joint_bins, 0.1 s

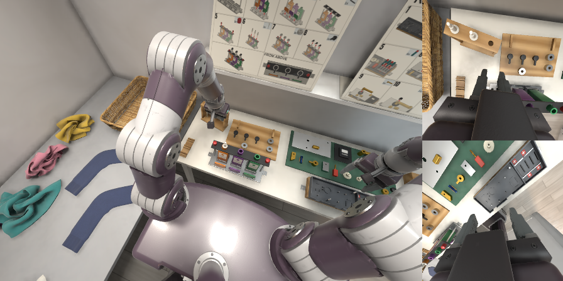R joints 33 20 20 103 1 37 -2, 376 -394 215, 0 1 -100, -53 -85 -1, 74. L joints -2 17 28 105 6 10 -8, 485 169 197, 33 -3 -94, -8 -100 0, 25. Torso joints 762. Base. Camera 6 24 822, 47 19 -86, 36 -93 0

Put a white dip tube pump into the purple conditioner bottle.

128 128 128 128 128 128 128 200 133 140 123 114 125 135 133 69 128 128 128 128
